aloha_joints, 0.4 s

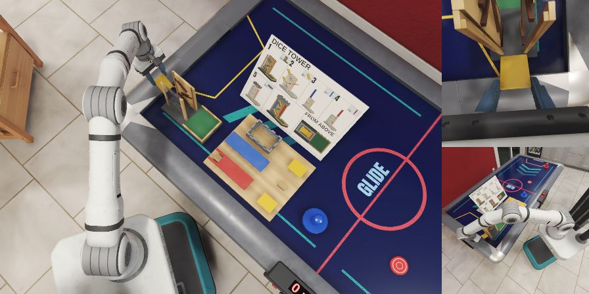R joints 20 59 62 -13 71 -44, 658 -269 886, -26 -14 -96, -50 87 1, 48. Torso joints 519. Base. Camera -57 -289 2103, 29 -10 -95, -31 -95 0
[0.349, 1.034, 1.088, -0.232, 1.231, -0.770, 0.43, 0.519, 0.000, 0.000, 0.000]

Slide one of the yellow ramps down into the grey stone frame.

[0.354, 1.023, 1.127, -0.249, 1.192, -0.748, 0.40, 0.519, 0.000, 0.000, 0.000]
